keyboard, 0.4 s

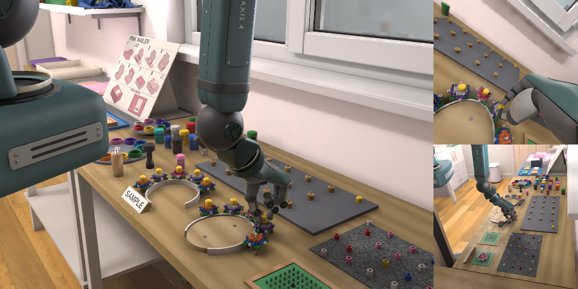R 88 412 750, -5 99 10, 90 0 44, 3, tips 15 34 124, 16 60 125, 6 44 69. Camera 1207, 0 34 94, 100 1 0

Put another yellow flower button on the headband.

> z5 thumb 0 -8 1 index 0 7 1
